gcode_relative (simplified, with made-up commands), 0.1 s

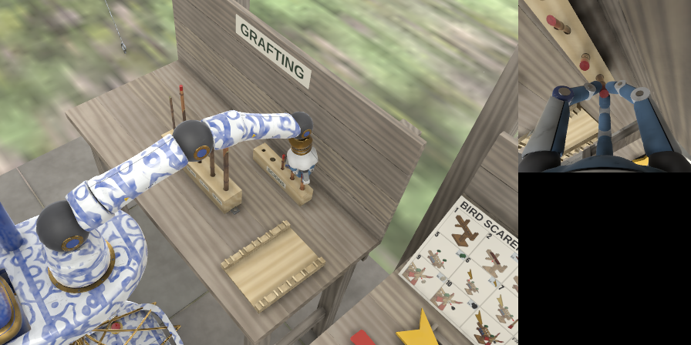R 743 -38 876, 20 -1 -98, 53 -84 12, 8, tips 0 -13 146, 9 5 146, -10 6 146. Base. Camera 37 -704 2067, 39 49 -78, 82 -58 4

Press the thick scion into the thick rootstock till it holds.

G91 G1 X0.0 Y0.0 Z8.9 A0.0 B0.0 C0.0 S5.7
